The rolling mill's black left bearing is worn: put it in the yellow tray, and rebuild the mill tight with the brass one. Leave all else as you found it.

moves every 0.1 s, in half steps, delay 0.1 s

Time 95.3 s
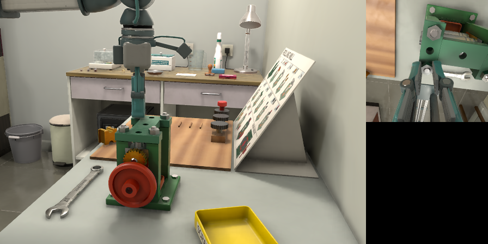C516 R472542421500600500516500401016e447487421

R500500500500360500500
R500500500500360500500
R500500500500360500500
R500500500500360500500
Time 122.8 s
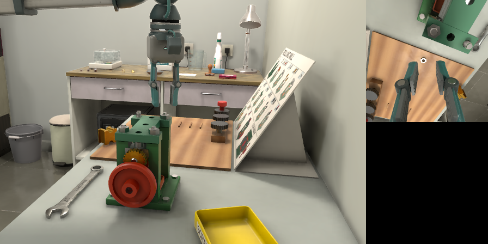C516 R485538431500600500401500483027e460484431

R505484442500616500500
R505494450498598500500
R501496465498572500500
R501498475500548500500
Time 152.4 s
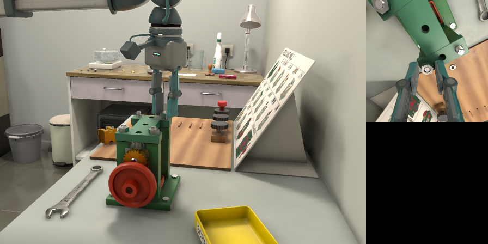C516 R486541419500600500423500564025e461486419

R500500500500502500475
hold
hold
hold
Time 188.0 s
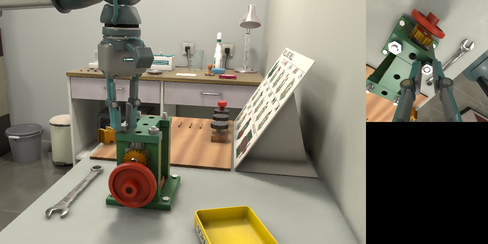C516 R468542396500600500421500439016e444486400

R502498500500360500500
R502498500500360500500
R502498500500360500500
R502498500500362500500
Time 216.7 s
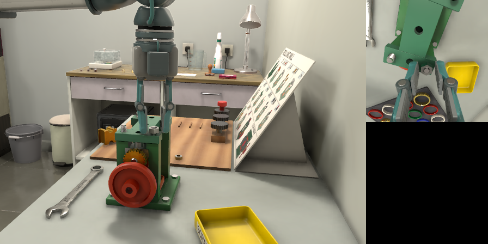C516 R482542394500600500599500511025e458487398

R500500500500640500500
R500500500500640498500
R500500500500640498500
R500500500500638500500
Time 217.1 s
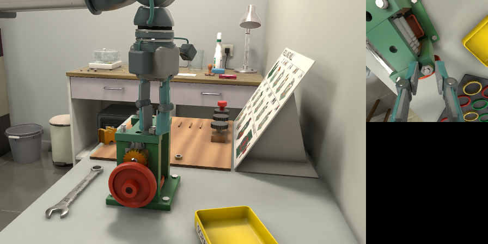C516 R482542394500600500575500434025e458487398

R500500500500638500500
R500500500500640500500
R500500500500640500500
R500500500500640500500
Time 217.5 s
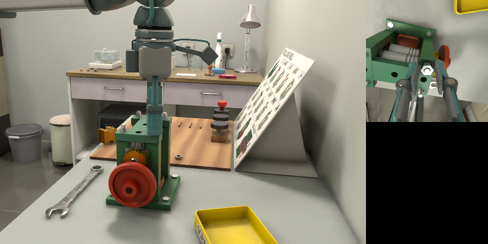C516 R482542394500600500501500400025e457487398

R500500500500640500500
R500500500500640500500
R500500500500638500500
R500500500500638500500
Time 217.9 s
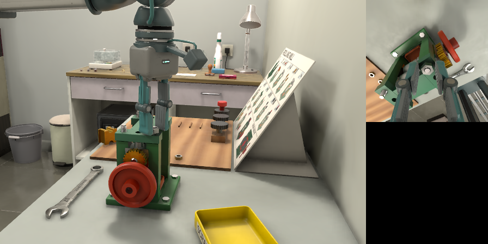C516 R482542394500600500427500432025e458487398

R500500500500640500500
R500500500500640500500
R500500500500640498500
R500500500500636498500
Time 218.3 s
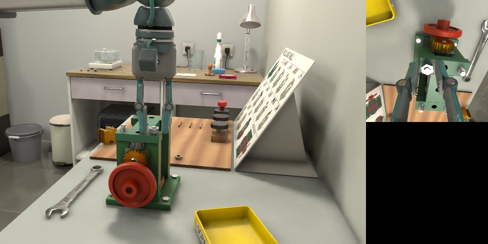C516 R482542394500600500400500508025e458487398

R500500500500624500500
R500500500500602500500
R500500500500566500500
hold
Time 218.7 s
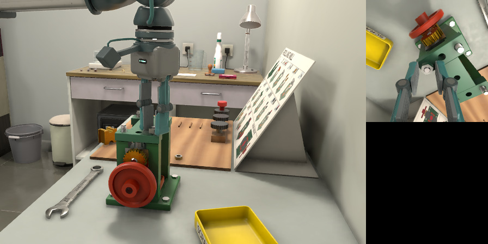C516 R482542394500600500429500571025e458487398

R500500500500510500500
R500500500500502500475
hold
hold
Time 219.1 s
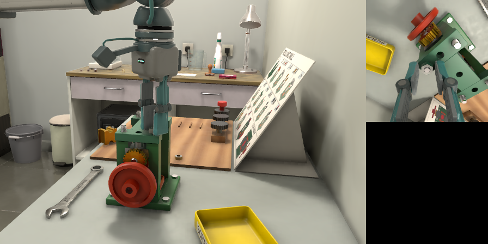C516 R482542394500600500436500577024e457487398

hold
hold
hold
hold
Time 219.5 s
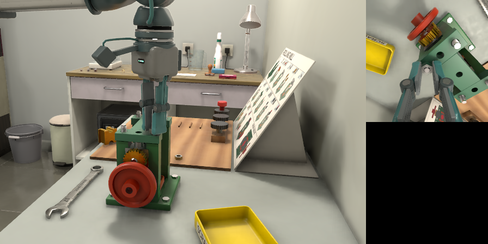C516 R482542394500600500436500577016e457487398

hold
R500500500500458500500
R500500500500416500500
R500500500500382500500
R500500500500368500500
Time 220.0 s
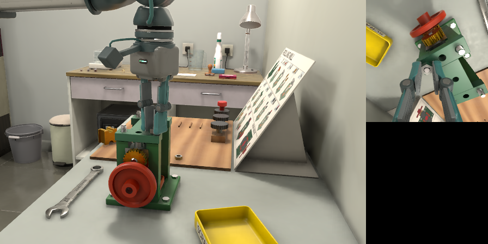C516 R482542394500600500416500555016e457487398

R500500500500362500500
R500500500500360500500
R502500500500362500500
R502500500500362500500
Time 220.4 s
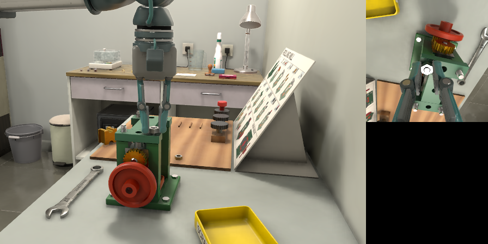C516 R482542394500600500403500476016e457487398

R502500500500360500500
R502500500500360500500
R502500500500360500500
R502500500500360500500
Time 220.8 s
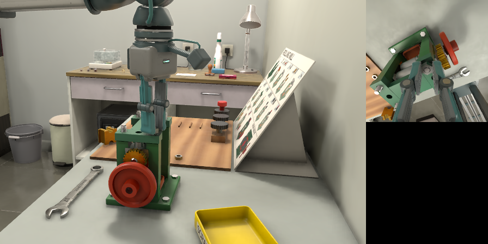C516 R482542394500600500452500412016e457487398

R502500500500360500500
R502500502500360500500
R502500502500360500500
R502500502500360500500
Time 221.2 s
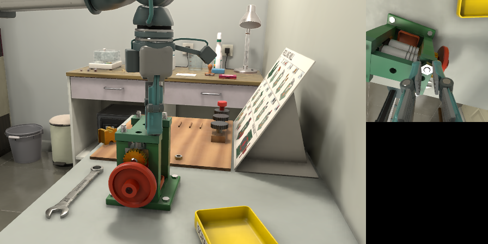C516 R482542394500600500533500406016e457487398

R502500502500362500500
R502500502500362500500
R502500502500360500500
R502500502500360500500
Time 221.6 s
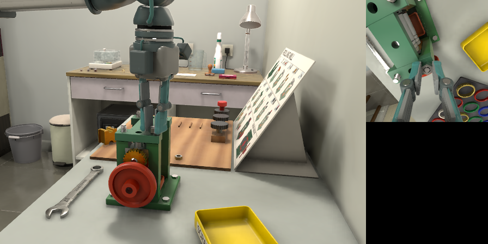C516 R482542394500600500592500460016e458486398

R500500502500360500500
R500500502502360500500
R500500502502360500500
R500500502500364500500
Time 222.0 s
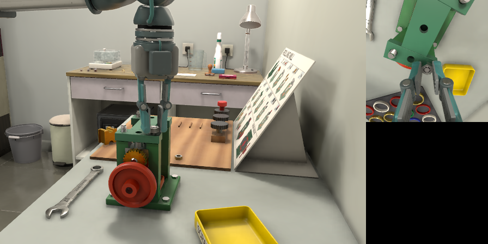C516 R482542394500600500591500542016e458486398

R500500502500376500500
R500500502500396500510
R500500502500434500509
R500500502500468500500
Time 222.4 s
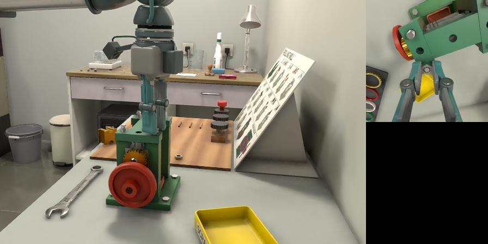C516 R482542394500600499542501591017e457486398

hold
R500500498500504500500
R500500498502542500500
R500500500500582500500
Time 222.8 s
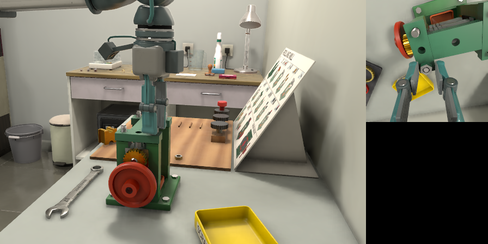C516 R482542394500600499536500593025e457486398

R500500500500616500500
R500500500500630500500
R500500500500638500500
R500500500500640500500
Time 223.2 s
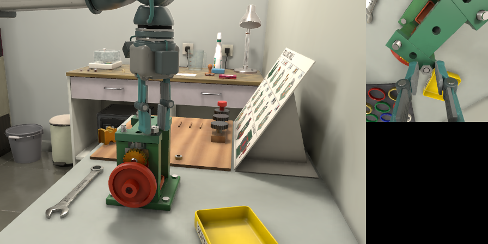C516 R482542394500600500586500551025e458486398

R500500500500640500500
R500500500500638500500
R500500500500638500500
R500500500500640500500
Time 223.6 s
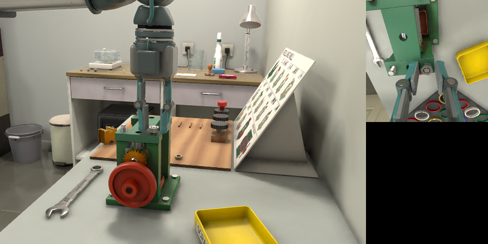C516 R482542394500600500595500470025e458486398

R500500500500640500500
R500500500500640500500
R500500500500640500500
R500500500500640500500
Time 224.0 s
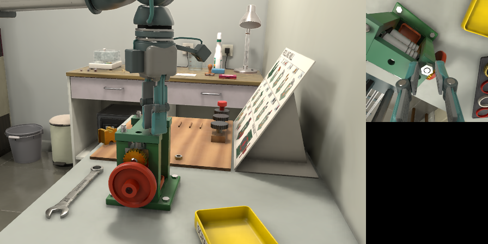C516 R482542394500600500542500409025e458486398

R500500500500640500500
R500500500500638500500
R500500500500638500500
R500500500500640500500
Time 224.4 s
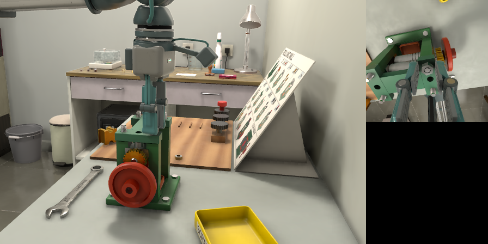C516 R482542394500600500461500408025e457486398

R500500500500640500500
R500500500500640500500
R500500500500640500500
R500500500500640500500
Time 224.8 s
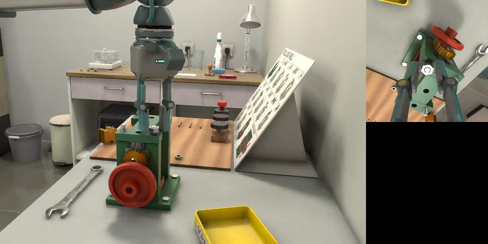C516 R482542394500600500405500467025e458486398

R500500500500640500500
R500500500500636500500
R500500500500622500500
R500500500500602500500
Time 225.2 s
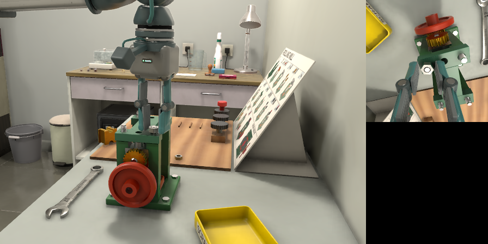C516 R482542394500600500412500547025e458486398

R500500500500566500500
hold
R500500500500510500500
R500500500500502500475
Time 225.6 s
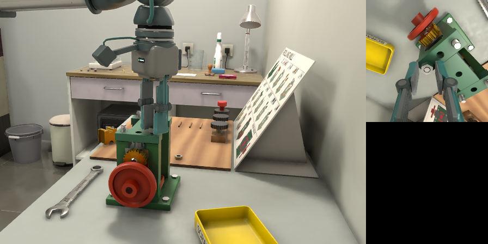C516 R482542394500600500435500576025e458486398

hold
hold
hold
hold
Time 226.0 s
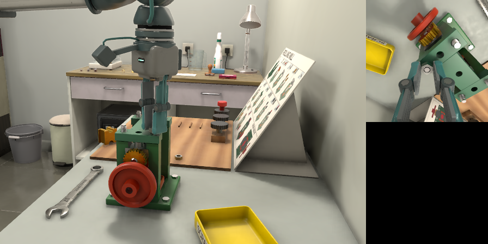C516 R482542394500600500436500577017e458486398

hold
hold
hold
R500500500500458500500
R500500500500416500500
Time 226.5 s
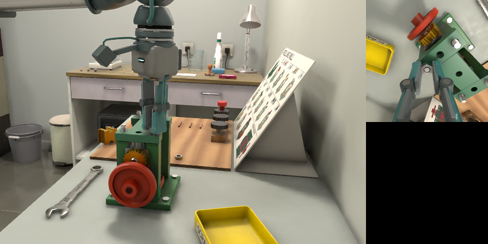C516 R482542394500600500436500576016e458486398

R500500500500382500500
R500500500500370500500
R500500500500364500500
R500500500500360500500
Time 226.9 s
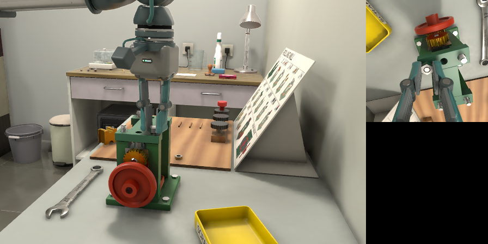C516 R482542394500600500404500528016e458486398

R500500500500360500500
R502500500500360500500
R502500500500360500500
R502500500500360500500
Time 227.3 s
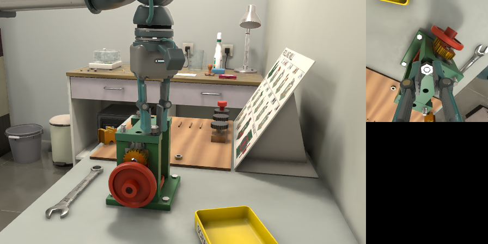C516 R482542394500600500415500448016e457486398

R502500500500360500500
R502500500500360500500
R502500500500360500500
R502500500500362500500
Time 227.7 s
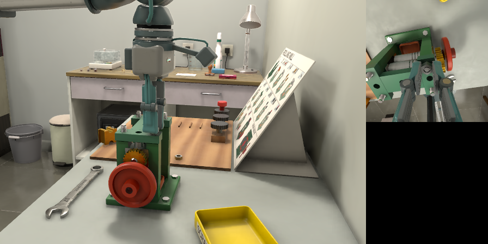C516 R482541394500600500482500402016e457486398

R502500502500362500500
R502500502500360500500
R502500502500360500500
R502500502500360500500
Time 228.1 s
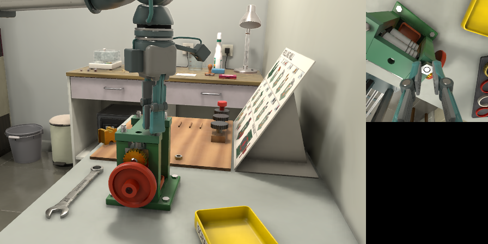C516 R482541394500600500560500420016e457486398

R502500502500360500500
R502500502500360500500
R502500502500360500500
R500500502500360500500
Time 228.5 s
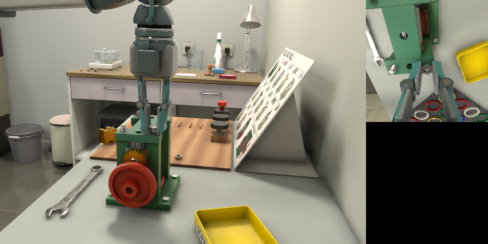C516 R482541394500600500600500491016e457486398

R500500502500360500500
R500500502500364500500
R500500502500378500500
R500500502502398500510
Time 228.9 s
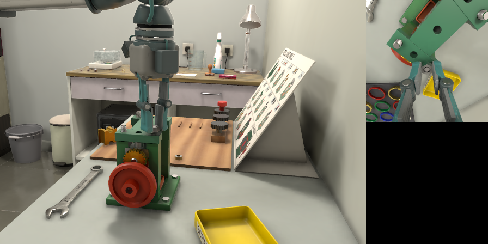C516 R482541394500600499574500568016e457486398

R500500502502434500509
R500500502500466500500
hold
R500500500500504500500
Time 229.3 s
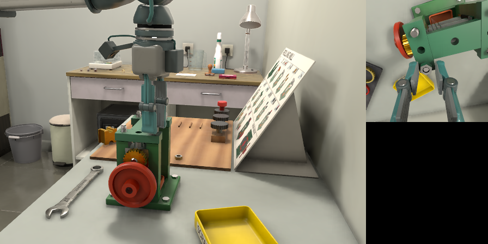C516 R482541395500600500535500594025e457486398

R500500498500542500500
R500500498500584500500
R500500500500616500500
R500500500500630500500
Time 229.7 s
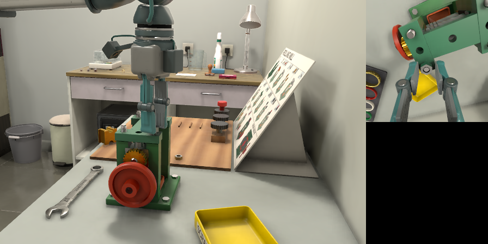C516 R482541394500600500553500585025e457486398

R500500500500636500500
R500500500500640500500
R500500500500640500500
R500500500500640500500
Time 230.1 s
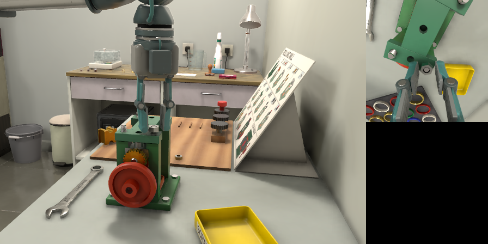C516 R482541394500600500598500522025e457486398

R500500500500640500500
R500500500500640500500
R500500500500640500500
R500500500500638500500
